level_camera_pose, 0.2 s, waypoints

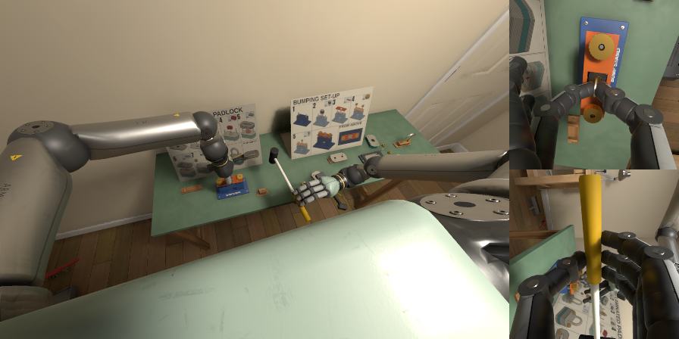R 157 568 222, -92 9 -38, -7 -100 -6, 12, tips 0 -16 145, 23 15 146, 0 14 146, -23 13 146. L -109 631 348, 7 99 10, 27 8 -96, 0, tips 0 8 144, 23 -77 145, 0 -4 145, -23 -77 145. Base. Head -16 58. Camera 1600, 0 85 52, 100 0 0
R539642306408509462493400494012t500500500i500500500m500500500r500500500 L473658337507599510527508404000t500500500i500500500m500500500r500500500 B500500500 E500500

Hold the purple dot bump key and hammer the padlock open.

R539642306408509462493400493000t500521490i500488496m500487494r500492497 Lt500481490i500501500m500529481 E501500
